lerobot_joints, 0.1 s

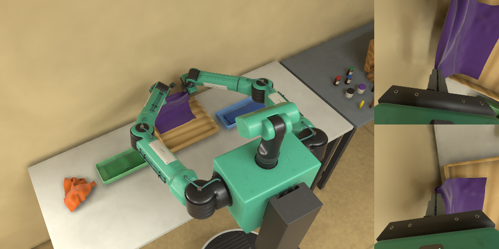R joints 81 10 -92 48 -114 58 -48, 874 -89 161, 50 2 -86, -86 -6 -50, 2. L joints 84 12 -99 51 68 -57 -38, 866 104 160, 50 2 -86, -86 -5 -50, 2. Torso joints 750. Base. Camera -426 536 1566, 58 -28 -77, -46 -89 -2
{"right_j1.pos": 81.5, "right_j2.pos": 10.5, "right_j3.pos": -92.2, "right_j4.pos": 48.2, "right_j5.pos": -114.3, "right_j6.pos": 57.8, "right_j7.pos": -48.0, "right_grip.pos": 2, "left_j1.pos": 84.4, "left_j2.pos": 12.1, "left_j3.pos": -99.4, "left_j4.pos": 51.4, "left_j5.pos": 68.5, "left_j6.pos": -57.2, "left_j7.pos": -38.2, "left_grip.pos": 2, "t1.pos": 749.6, "forward.pos": 0.0, "left.pos": 0.0, "turn_left.pos": 0.0}

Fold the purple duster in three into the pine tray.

{"right_j1.pos": 81.3, "right_j2.pos": 10.4, "right_j3.pos": -92.3, "right_j4.pos": 48.1, "right_j5.pos": -114.5, "right_j6.pos": 57.7, "right_j7.pos": -47.9, "right_grip.pos": 0, "left_j1.pos": 84.3, "left_j2.pos": 12.1, "left_j3.pos": -99.5, "left_j4.pos": 51.4, "left_j5.pos": 68.3, "left_j6.pos": -57.0, "left_j7.pos": -38.1, "left_grip.pos": 0, "t1.pos": 749.5, "forward.pos": 0.1, "left.pos": 0.0, "turn_left.pos": 0.0}
